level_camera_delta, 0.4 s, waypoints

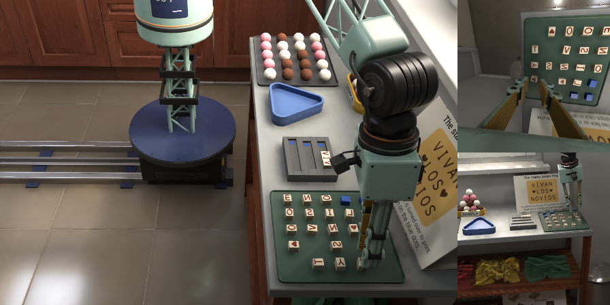R 275 694 488, 7 98 -17, 10 16 98, 32. Base. Camera 751, 1 68 73, 100 -1 0

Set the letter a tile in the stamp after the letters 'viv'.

R503519496500500500494 B500500500
